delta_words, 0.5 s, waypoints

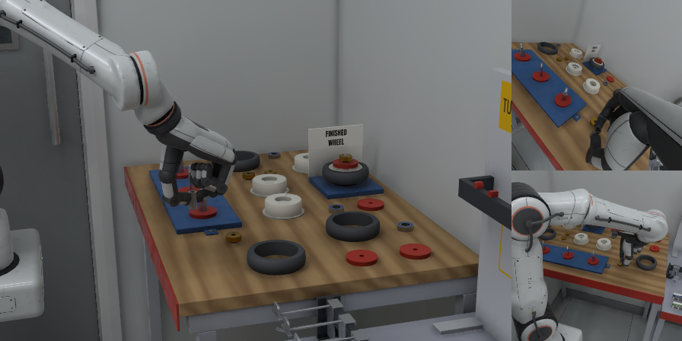R -121 501 1401, -9 99 12, 84 1 55, 1, tips 24 49 154, 26 80 156, 9 62 90, -14 58 80, -31 58 73. Base. Camera 590, -1 30 95, 100 2 0

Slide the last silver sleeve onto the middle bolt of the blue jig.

R left 11 up 22 away 126 tipaway 1 ccw 5 close 1t501506498i501494497m500502498r499503499l500500500 B500500500
